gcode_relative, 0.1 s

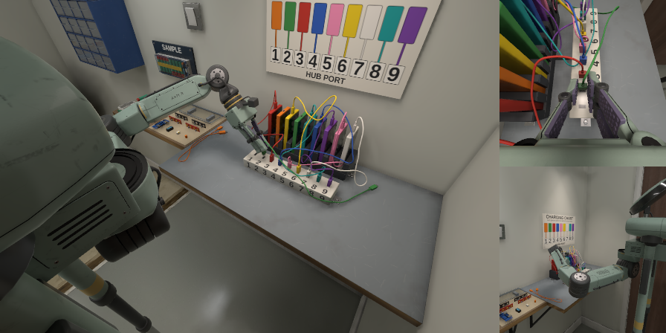R 668 19 88, 1 -66 -75, -100 -1 0, 15. Base. Camera 168 -330 534, 58 47 -66, 60 -80 -4

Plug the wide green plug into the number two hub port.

G91 G1 X-0.1 Y0.0 Z-1.2 A0.0 B0.0 C0.0 S5.9
